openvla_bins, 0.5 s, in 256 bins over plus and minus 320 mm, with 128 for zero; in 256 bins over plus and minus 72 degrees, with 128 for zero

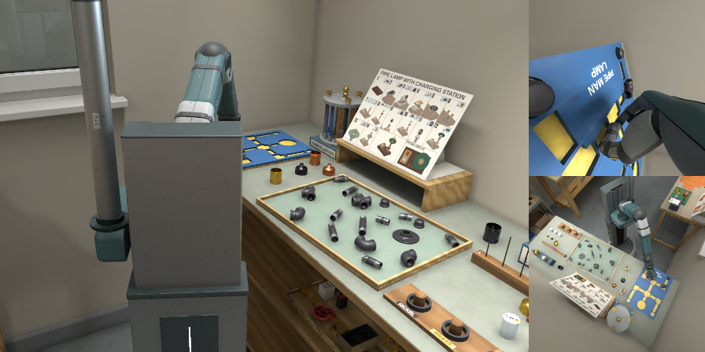R -95 -96 1918, 46 67 59, -50 -36 79, 14, tips 16 26 124, 16 64 125, 6 45 63. Base. Camera 743, 3 -91 -41

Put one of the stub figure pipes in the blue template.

128 129 128 128 128 128 0 128 128 128 128 128 128 128 128 128 128 128 128
